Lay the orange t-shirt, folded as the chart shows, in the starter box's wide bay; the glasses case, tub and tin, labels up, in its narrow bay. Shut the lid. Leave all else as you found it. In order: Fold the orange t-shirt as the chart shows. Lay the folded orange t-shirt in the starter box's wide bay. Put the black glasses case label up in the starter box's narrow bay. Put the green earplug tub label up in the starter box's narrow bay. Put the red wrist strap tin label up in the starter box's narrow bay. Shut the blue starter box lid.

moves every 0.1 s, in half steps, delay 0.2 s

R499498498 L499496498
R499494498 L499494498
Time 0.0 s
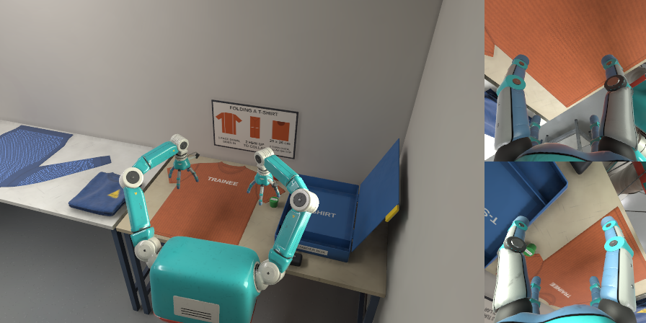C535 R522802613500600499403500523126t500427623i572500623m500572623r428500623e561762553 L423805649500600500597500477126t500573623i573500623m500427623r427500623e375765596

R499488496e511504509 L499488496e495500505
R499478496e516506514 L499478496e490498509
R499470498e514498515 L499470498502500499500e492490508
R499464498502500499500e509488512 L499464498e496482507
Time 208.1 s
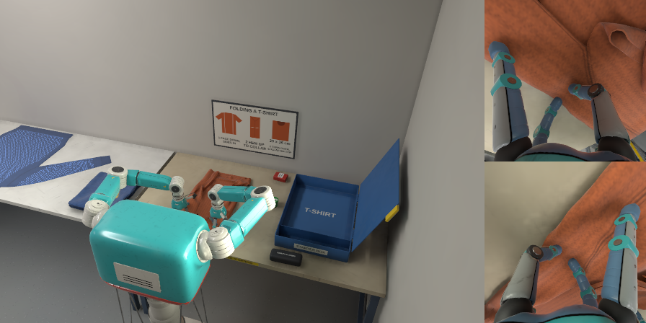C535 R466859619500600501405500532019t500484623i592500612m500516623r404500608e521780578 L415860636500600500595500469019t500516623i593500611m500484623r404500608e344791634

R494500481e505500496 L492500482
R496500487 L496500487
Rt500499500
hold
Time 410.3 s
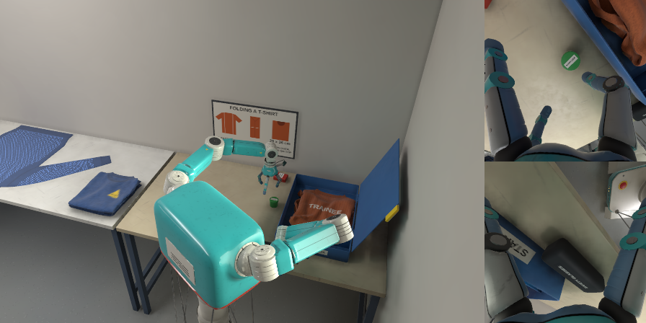C535 R546854564510593535404500529126t500397601i604500600m500604600r396500601e585758509 L533826662500600500595500469070t500541623i596500608m500458623r404500608e463759647

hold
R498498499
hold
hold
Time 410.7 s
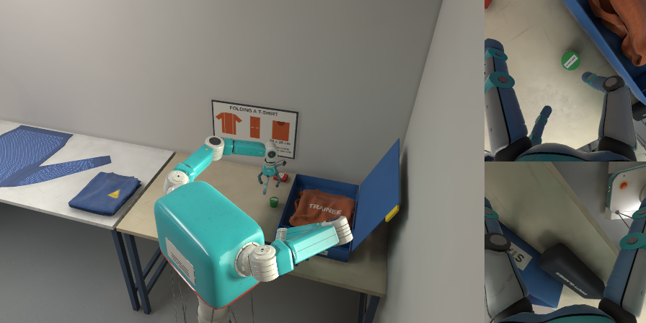C535 R546856564510593535404500529126t500397601i604500600m500604600r396500601e585760509 L533826662500600500595500469070t500541623i596500608m500458623r404500608e463759647

R500494500
R497490500500502500500
R495484503500504500500
R493480505500506500500
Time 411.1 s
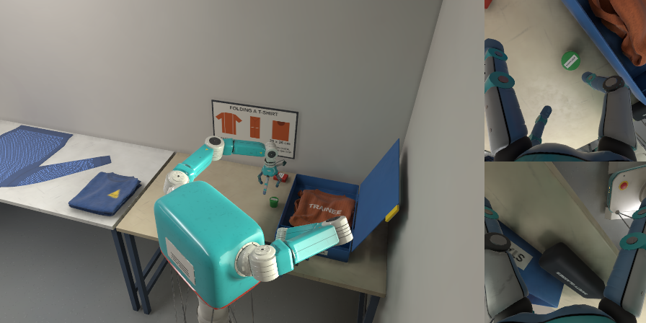C535 R546855564511593535404500529126t500397601i604500600m500604600r396500601e585759509 L533826662500600500595500469070t500541623i596500608m500458623r404500608e463759647

R489484507500506500500
R485490511
R482494516
R479496519
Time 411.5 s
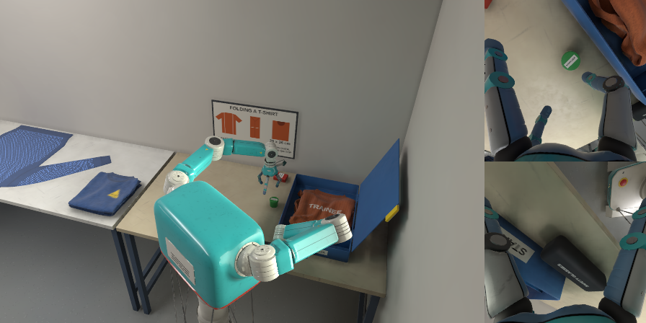C535 R544852566512593534406500533126t500397601i604500600m500604600r396500601e583758511 L533826662500600500595500469070t500541623i596500608m500458623r404500608e463759647

R476498519
R475498521
R475498521
R477496518
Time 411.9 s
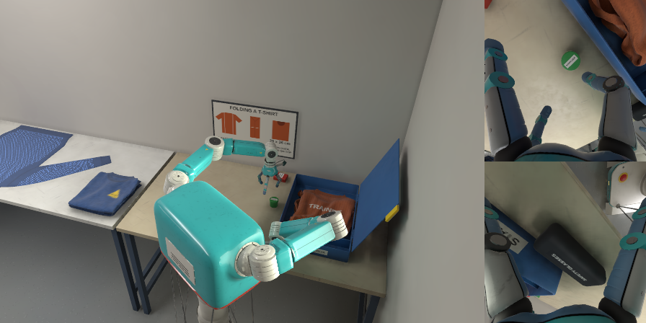C535 R540852570512593534406500533126t500397601i604500600m500604600r396500601e580759516 L533826662500600500595500469070t500541623i596500608m500458623r404500608e463759647

R483498514
R485500511
R489508507
R492514504
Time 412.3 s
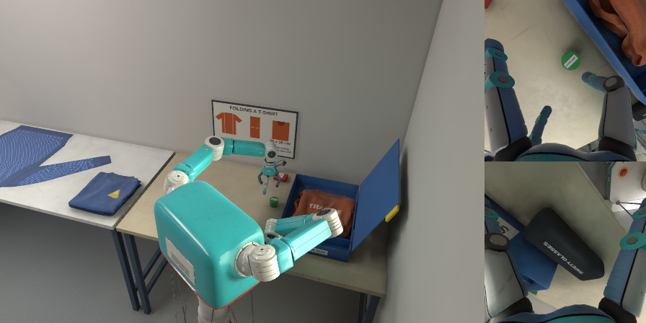C535 R536852574512593534406500533126t500397601i604500600m500604600r396500601e577760520 L533826662500600500595500469070t500541623i596500608m500458623r404500608e463759647

R496512502
R499508502
R497502500
hold
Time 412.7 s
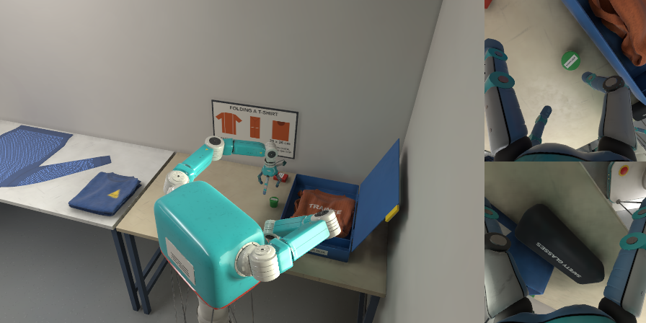C535 R535855575512593534406500533126t500397601i604500600m500604600r396500601e576763521 L533826662500600500595500469070t500541623i596500608m500458623r404500608e463759647

hold
R498498499
Rt500503503m500495505
Rt500520517m500487513
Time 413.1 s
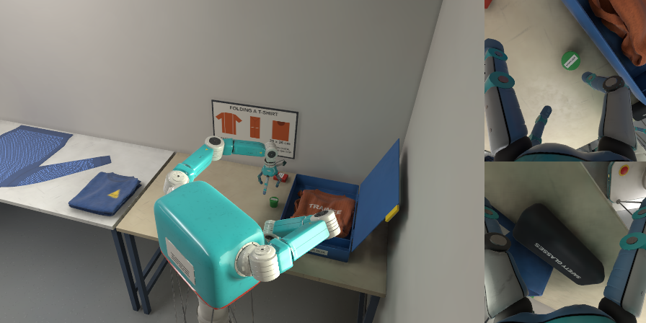C535 R534856575512593534405500533126t500397601i604500600m500604600r396500601e576763521 L533826662500600500595500469070t500541623i596500608m500458623r404500608e463759647

Rt500529520m500486513
Rt500520514m500486511
Rt500515507m500488508
Rt500513505m500487508
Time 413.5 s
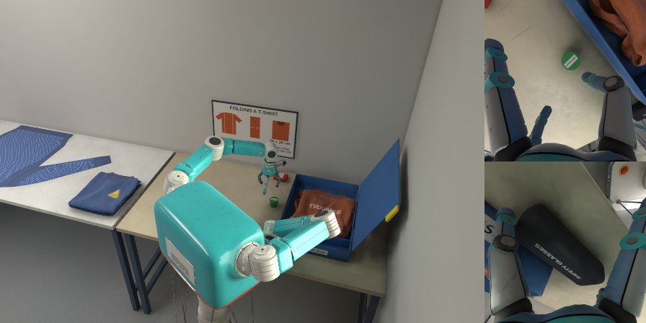C535 R534856575512593534405500533126t500421620i604500600m500590614r396500600e576763521 L533826662500600500595500469070t500541623i596500608m500458623r404500608e463759647

Rt500513505m500483509
hold
hold
Rt500511504
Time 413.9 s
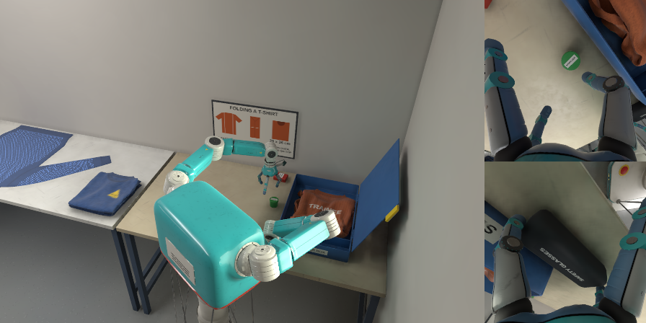C535 R534855575512593534405500533126t500424621i604500600m500588615r396500600e576763521 L533826662500600500595500469070t500541623i596500608m500458623r404500608e463759647

hold
hold
R498496499
R498492499
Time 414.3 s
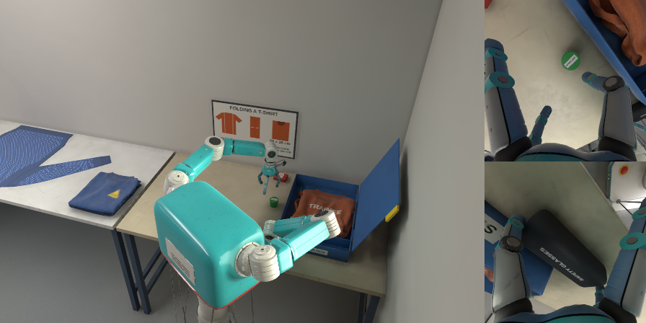C535 R534855575512593534406500533126t500424621i604500600m500587615r396500600e576763521 L533826662500600500595500469070t500541623i596500608m500458623r404500608e463759647

R500486500
R500482500
R498482499
R498484499
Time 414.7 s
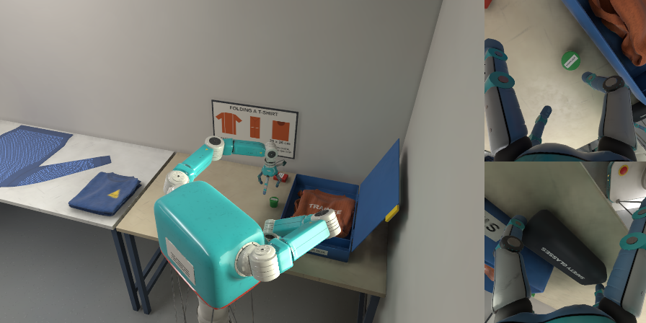C535 R534853575511593534405500533126t500426622i604500600m500586616r396500600e577762521 L533826662500600500595500469070t500541623i596500608m500458623r404500608e463759647

R498488499
R498490499m501495502
Rt500505502m501498501
Rt500507502m500489504
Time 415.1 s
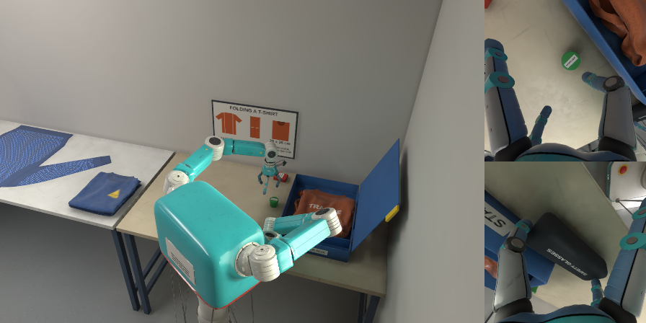C535 R534851575511593534405499533126t500433624i604500600m500575622r396500600e577760521 L533826662500600500595500469070t500541623i596500608m500458623r404500608e463759647

hold
Rt500505501
Rt500496500m500507497
Rt500480492m500516492
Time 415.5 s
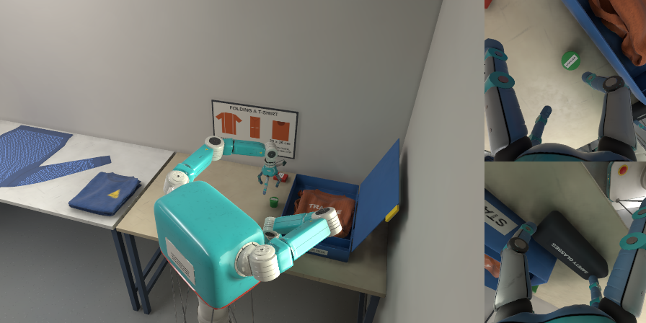C535 R534850575512593534405500533117t500438626i604500600m500569625r396500600e577760521 L533826662500600500595500469070t500541623i596500608m500458623r404500608e463759647

Rt500474487m500517492
Rt500477487m500516491
Rm500512491
Rt500494496
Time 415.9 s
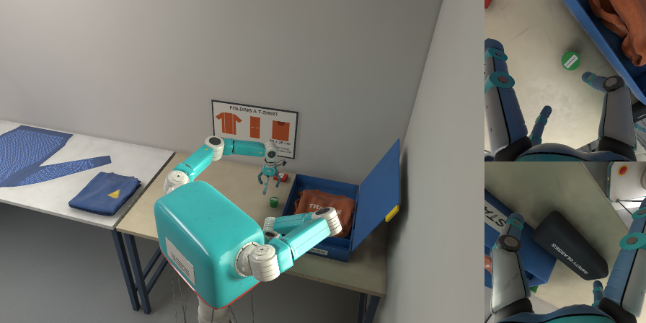C535 R534851575512593534405500533126t500418618i604500600m500584618r396500600e577760521 L533826662500600500595500469070t500541623i596500608m500458623r404500608e463759647

Rm500505495
Rt500499499
hold
hold
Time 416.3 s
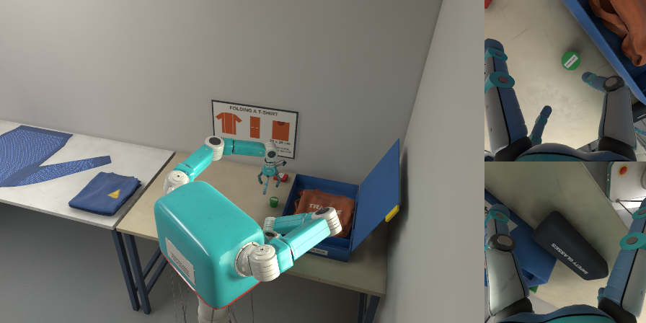C535 R534851575512593534405500533126t500408611i604500600m500593611r396500600e577760521 L533826662500600500595500469070t500541623i596500608m500458623r404500608e463759647

R493498502
R489500504
R486502507e490502512
R485506508e488504514
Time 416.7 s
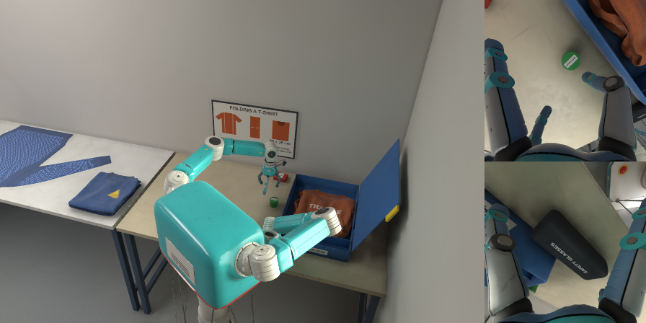C535 R533851575512593534405500533126t500408611i604500600m500594610r396500600e576760522 L533826662500600500595500469070t500541623i596500608m500458623r404500608e463759647

R488510505
R492512504
R494512501
R496510499
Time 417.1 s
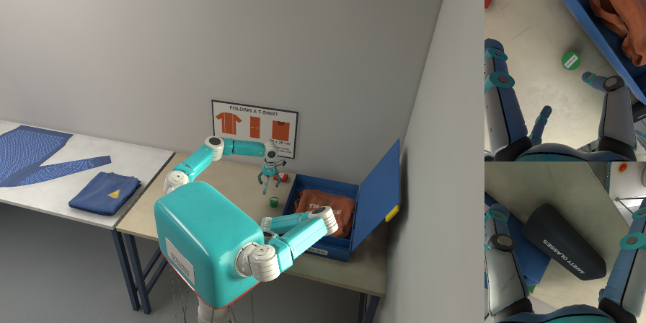C535 R531853577512593534405500533126t500408611i604500600m500594610r396500600e574762524 L533826662500600500595500469070t500541623i596500608m500458623r404500608e463759647

R498506499
R500500500
hold
hold
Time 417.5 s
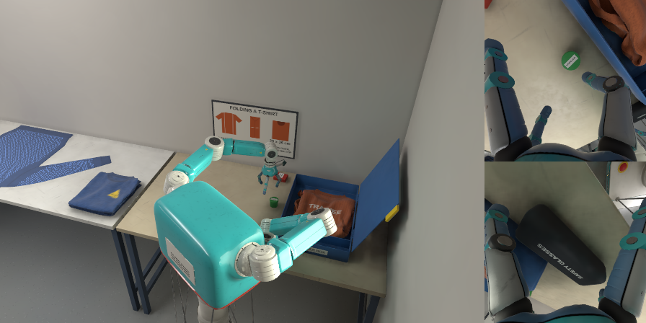C535 R531855577512593534406500533126t500408611i604500600m500594610r396500600e574764524 L533826662500600500595500469070t500541623i596500608m500458623r404500608e463759647

hold
Rt500503502m500495504
Rt500513509m500488509
Rm500484510
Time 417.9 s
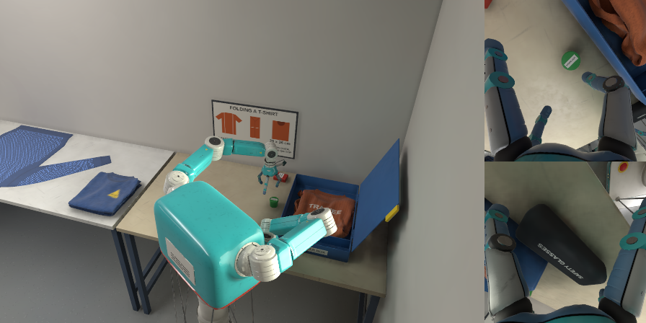C535 R531855577512593534405500533126t500408611i604500600m500594610r396500600e574764524 L533826662500600500595500469070t500541623i596500608m500458623r404500608e463759647

Rm500484509
Rt500505503m500486506
R498498499t500507503m500483507
Rm500483507
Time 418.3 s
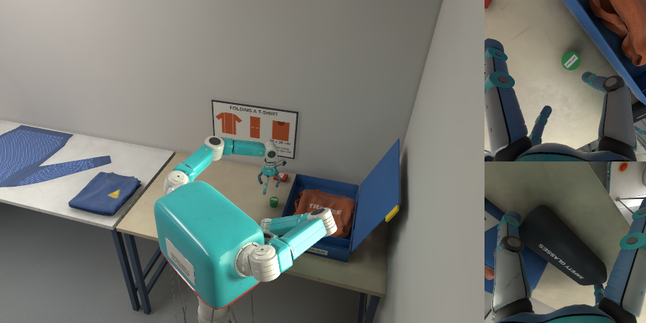C535 R531855577512593534405500533126t500418618i604500600m500582618r396500600e574763524 L533826662500600500595500469070t500541623i596500608m500458623r404500608e463759647

Rm500483507
Rm500483507
Rt500508504
Rm500484506
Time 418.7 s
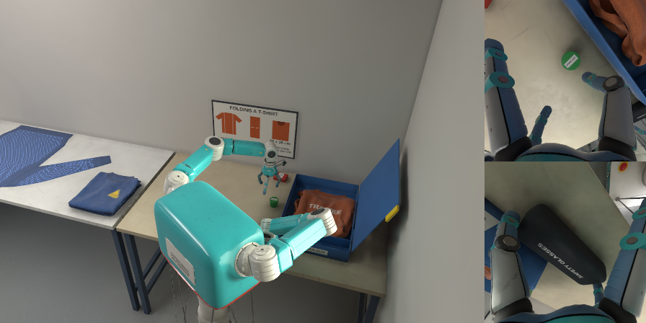C535 R531855577511593534405500533126t500417618i604500600m500580619r396500600e574763524 L533826662500600500595500469070t500541623i596500608m500458623r404500608e463759647

hold
Rt500497498i501500500m500500501r499500500
Rt500496497m500501500
Rt500495496i501500499r499500499
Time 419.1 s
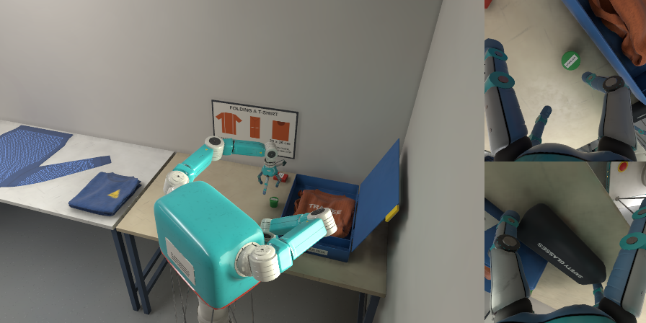C535 R531855577511593534405500533126t500417617i603500601m500580619r397500601e574763524 L533826662500600500595500469070t500541623i596500608m500458623r404500608e463759647

Rt500497498m500498501
Rt500501501
hold
Rt500503502
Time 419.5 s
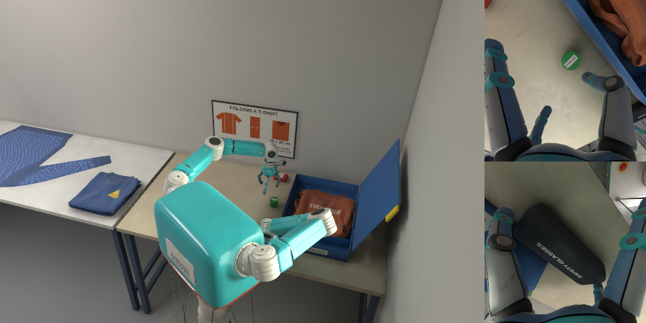C535 R531855577512593534405500533126t500412614i604500601m500581619r396500601e574764524 L533826662500600500595500469070t500541623i596500608m500458623r404500608e463759647

Rm500499500
Rt500502501
Rt500503501
Rt500503502
hold
Rt500503503
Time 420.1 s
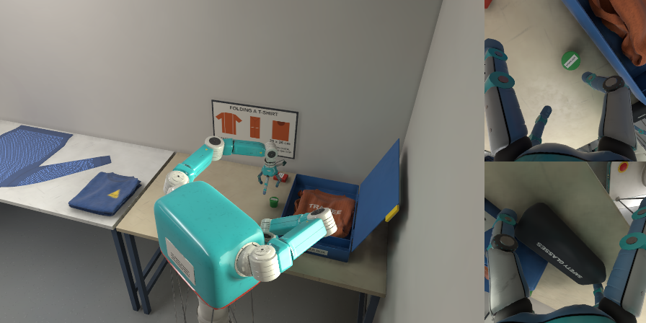C535 R531855577512593534405500533126t500416616i604500601m500581618r396500601e574764524 L533826662500600500595500469070t500541623i596500608m500458623r404500608e463759647

hold
R498494499t500502502
R498490499
R498488499
R498484499
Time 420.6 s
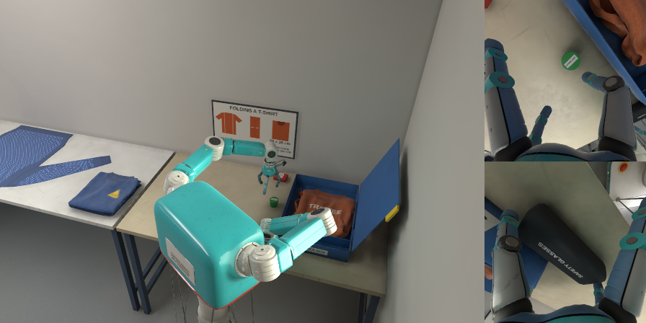C535 R531854577512593534405500533126t500416618i604500601m500581618r396500601e574763524 L533826662500600500595500469070t500541623i596500608m500458623r404500608e463759647

R498482499
R498484499
R498486499
R500488500
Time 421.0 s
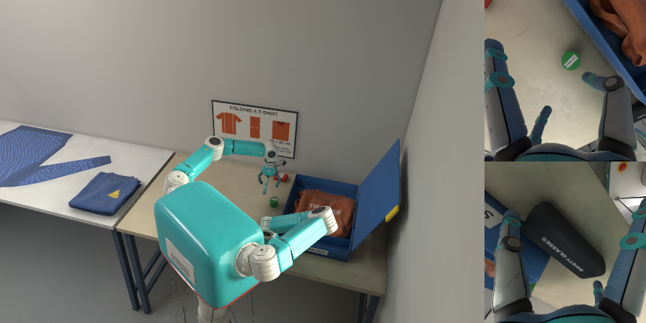C535 R531852577512593534405500533126t500417619i604500601m500580619r396500601e574761524 L533826662500600500595500469070t500541623i596500608m500458623r404500608e463759647

hold
R498496499
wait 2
R498504499
R498510499
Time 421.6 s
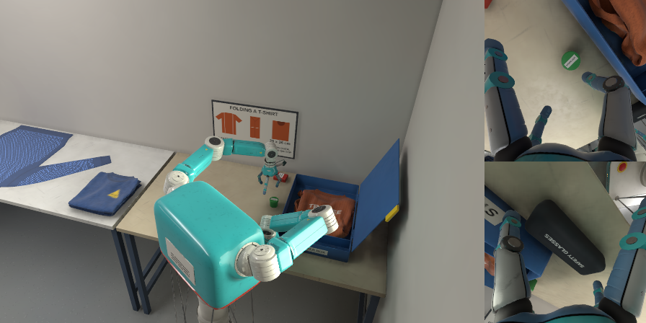C535 R531850577512593534405500533126t500417619i604500601m500580619r396500601e574760524 L533826662500600500595500469070t500541623i596500608m500458623r404500608e463759647

R498514499
R498514499
R498514499
R498512499
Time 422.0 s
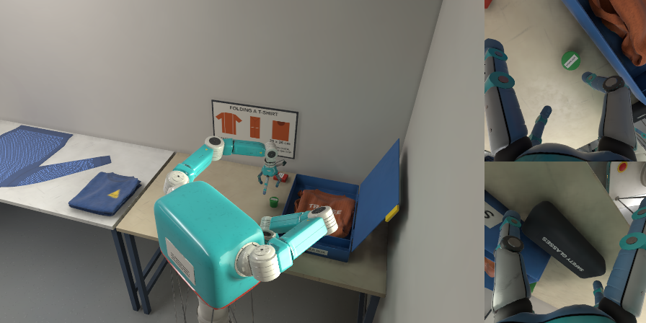C535 R531853577512593534405500533126t500417619i604500601m500580619r396500601e574762524 L533826662500600500595500469070t500541623i596500608m500458623r404500608e463759647

R498506499
Rt500501500
R498500499
hold
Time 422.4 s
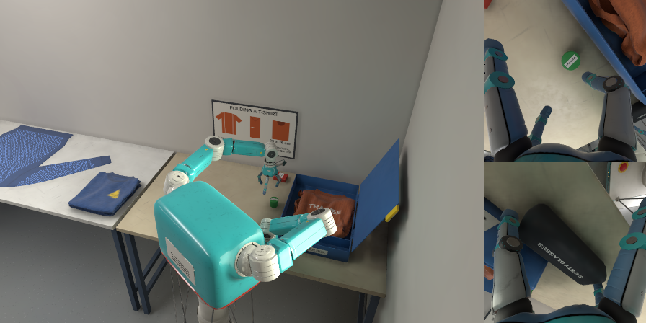C535 R531855577512593534405500533126t500415617i604500601m500581618r396500601e574764524 L533826662500600500595500469070t500541623i596500608m500458623r404500608e463759647

Rt500508504m500494504
Rt500521509m500488505
Rt500531510
Rt500533509
Rt500533508
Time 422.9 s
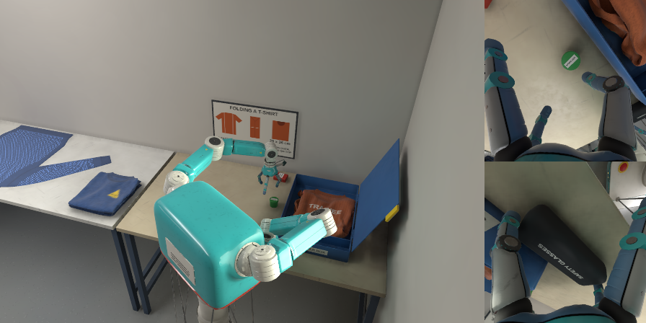C535 R531855577512593534405500533126t500419619i604500601m500582618r396500601e574764524 L533826662500600500595500469070t500541623i596500608m500458623r404500608e463759647

Rt500533506
Rt500532506
hold
hold
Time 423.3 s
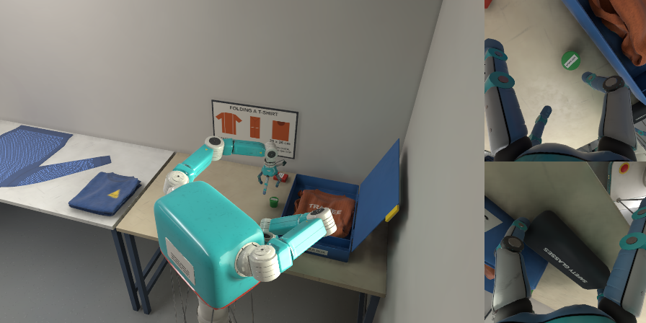C535 R531855577513593534406501533126t500431623i604500601m500591612r396500601e573763525 L533826662500600500595500469070t500541623i596500608m500458623r404500608e463759647

hold
Rt500492497m500500501
Rt500486494
Rt500483492m500499501
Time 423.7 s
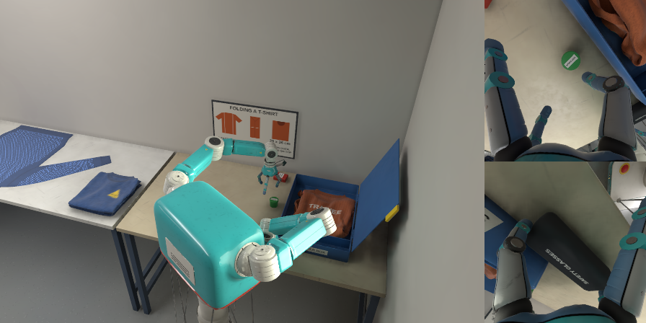C535 R531855577513593534406502533126t500431624i604500601m500593610r396500601e573763525 L533826662500600500595500469070t500541623i596500608m500458623r404500608e463759647

Rt500489494i500500499m500499500r500500499
Rt500501501i500500499r500500499
Rt500507504i500500499r500500499
Rt500508504
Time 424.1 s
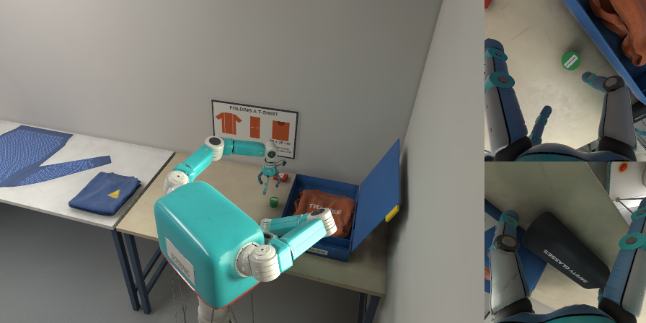C535 R531856577512593534406500533126t500416617i603500602m500592611r397500602e574764524 L533826662500600500595500469070t500541623i596500608m500458623r404500608e463759647

Ri502500497r498500497
hold
hold
Rm500495505
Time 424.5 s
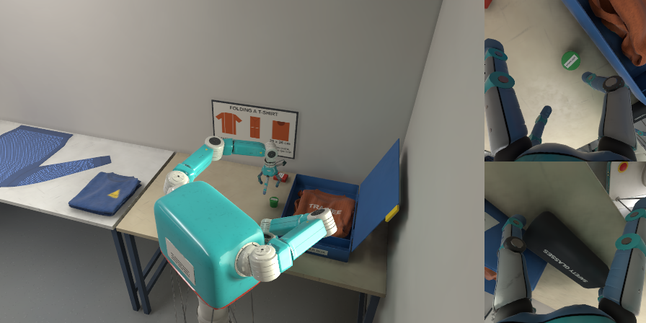C535 R531855577512593534405500533126t500424621i600500604m500592611r400500604e574764524 L533826662500600500595500469070t500541623i596500608m500458623r404500608e463759647

Rt500498500m500490508
Rm500484509
Rm500484509
Rm500483509
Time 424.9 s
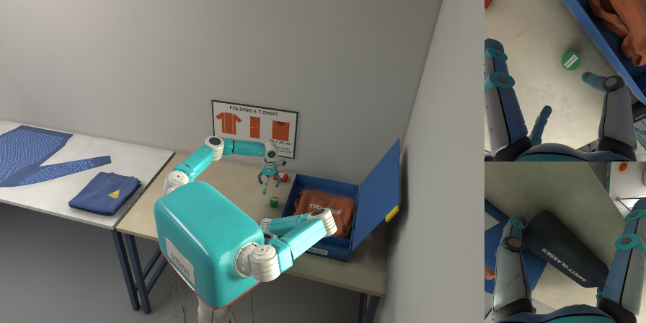C535 R530855577511593534405500533126t500422621i600500604m500588615r400500604e574764524 L533826662500600500595500469070t500541623i596500608m500458623r404500608e463759647

Rt500504501m500483508
Rt500507502m500483508
Rt500511503
Rt500514505
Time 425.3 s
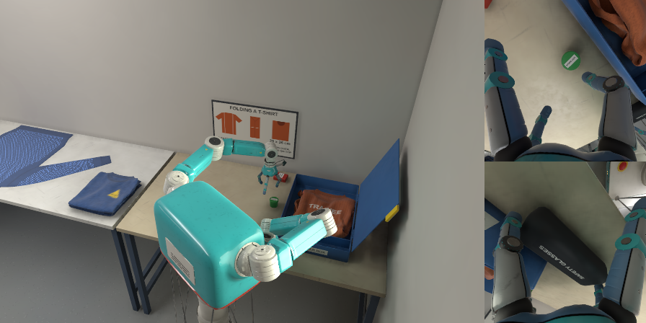C535 R530855577511593535405499533126t500420619i600500604m500583617r400500604e574764524 L533826662500600500595500469070t500541623i596500608m500458623r404500608e463759647

hold
hold
hold
R498496499i501500500r499500500
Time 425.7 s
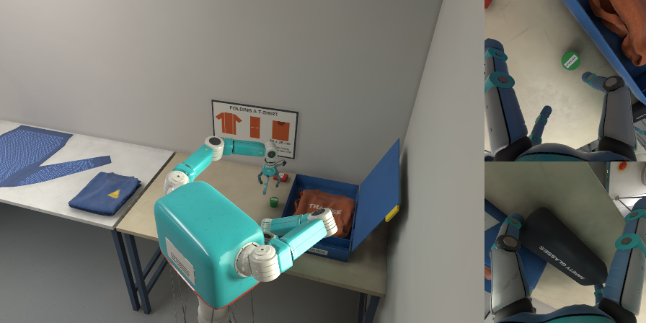C535 R531855577511593535405499533126t500422620i600500604m500584617r400500604e574764524 L533826662500600500595500469070t500541623i596500608m500458623r404500608e463759647

R498492499
R498488499
R497484500
R498482499
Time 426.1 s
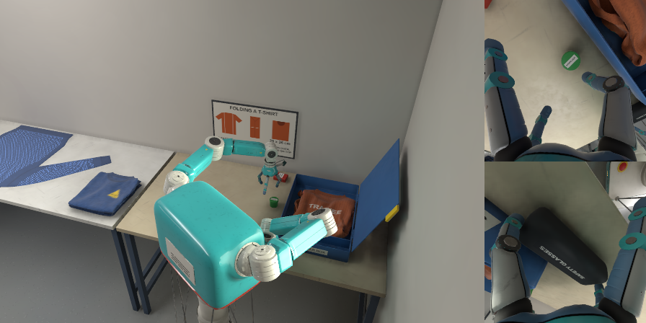C535 R531854577511593534405500533126t500422620i599500605m500584617r401500605e574763524 L533826662500600500595500469070t500541623i596500608m500458623r404500608e463759647

R498482499
R498484499
R498488499
hold
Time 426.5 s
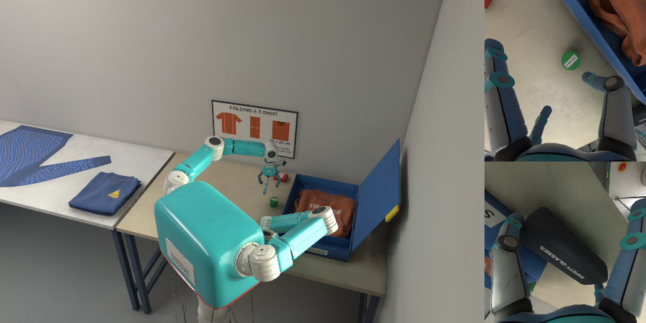C535 R531851577512593534405500533126t500422620i599500606m500584617r401500606e574761524 L533826662500600500595500469070t500541623i596500608m500458623r404500608e463759647

hold
hold
R498490499
R498480499
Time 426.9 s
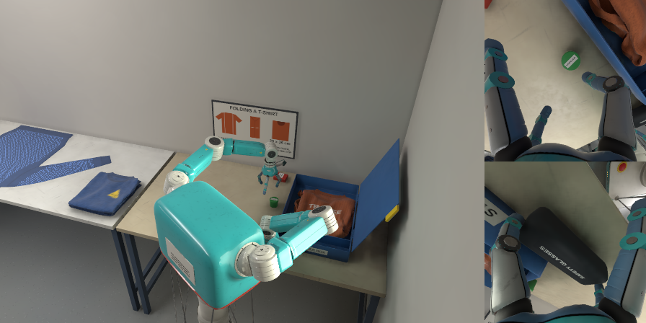C535 R531851577512593534405500533126t500422620i599500606m500584617r401500606e574760524 L533826662500600500595500469070t500541623i596500608m500458623r404500608e463759647

R500468500
R500460500e501464498
R501454498
R503452500
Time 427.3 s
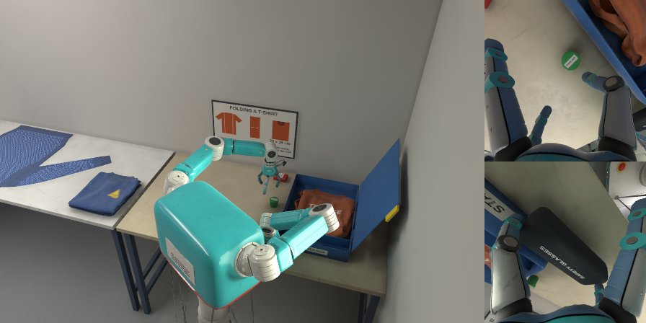C535 R531845577512593534405500533126t500422620i599500606m500584617r401500606e575755523 L533826662500600500595500469070t500541623i596500608m500458623r404500608e463759647

R506458499
R510466501
R517474501
R529478503
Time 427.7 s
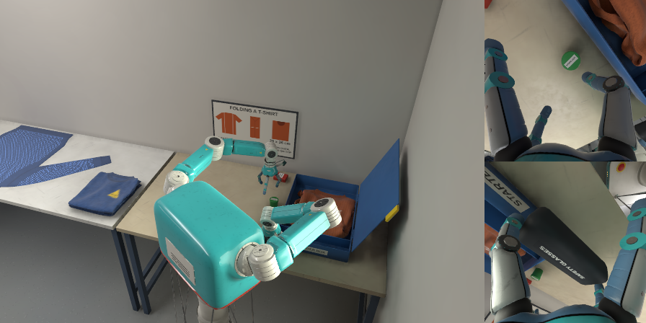C535 R532836577512593534405500533126t500422620i599500606m500584617r401500606e576748521 L533826662500600500595500469070t500541623i596500608m500458623r404500608e463759647

R540480505
R550482505
R557484506
R559486508
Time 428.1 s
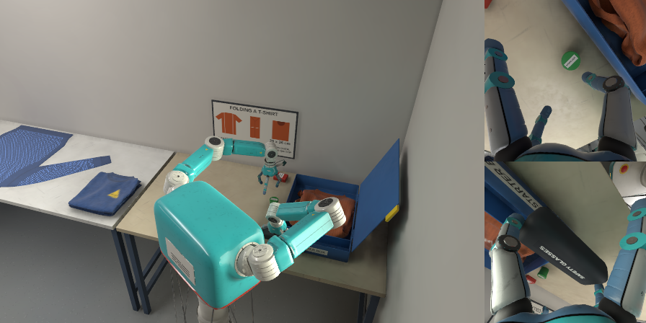C535 R541833578512593534405500533126t500422620i599500606m500584617r401500606e579745516 L533826662500600500595500469070t500541623i596500608m500458623r404500608e463759647

R559490505
R559492505
R556494502501498498500
R552496500
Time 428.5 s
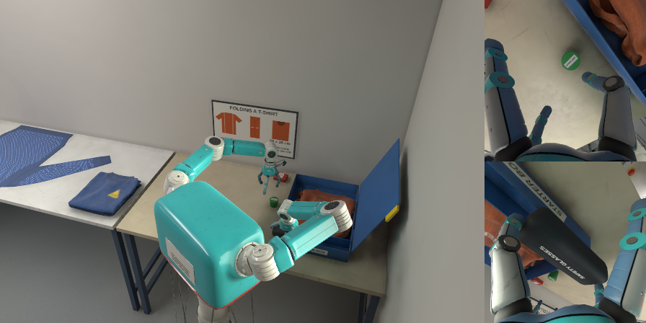C535 R554831580512593534405500532126t500422620i599500606m500584617r401500606e583743510 L533826662500600500595500469070t500541623i596500608m500458623r404500608e463759647

R550496500500500500500
R550496500e506496487
R551496501
R551496501
